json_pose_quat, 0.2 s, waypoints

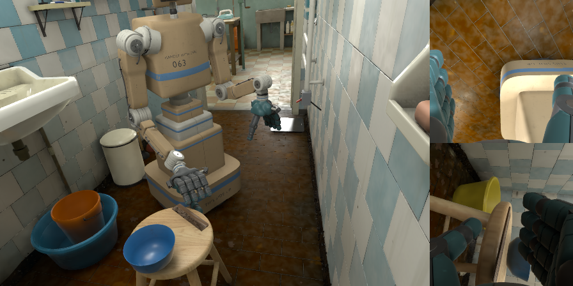R 581 -347 456, 95 -25 -21, 20 -5 98, 59, tips 0 -44 180, 43 41 183, 14 41 183, -14 41 183, -43 41 183. L 399 242 485, -3 0 -100, 0 -100 0, 156, tips 0 97 180, 43 -93 183, 14 -93 183, -14 -93 183, -43 -93 183. Camera 1279 -767 1142, -70 54 -47, 65 76 -10
{"right": {"position": [0.581, -0.347, 0.456], "rotation": [0.498, 0.614, 0.477, 0.384], "gripper": 0.059, "thumb": [0.000, -0.044, 0.180], "index": [0.043, 0.041, 0.183], "middle": [0.014, 0.041, 0.183], "ring": [-0.014, 0.041, 0.183], "little": [-0.043, 0.041, 0.183]}, "left": {"position": [0.399, 0.242, 0.485], "rotation": [0.001, -1.000, 0.000, 0.015], "gripper": 0.156, "thumb": [0.000, 0.097, 0.180], "index": [0.043, -0.093, 0.183], "middle": [0.014, -0.093, 0.183], "ring": [-0.014, -0.093, 0.183], "little": [-0.043, -0.093, 0.183]}}

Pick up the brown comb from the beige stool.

{"right": {"position": [0.591, -0.381, 0.445], "rotation": [0.498, 0.614, 0.477, 0.383], "index": [0.043, 0.041, 0.184], "middle": [0.014, 0.041, 0.184], "ring": [-0.014, 0.041, 0.184], "little": [-0.043, 0.041, 0.184]}}
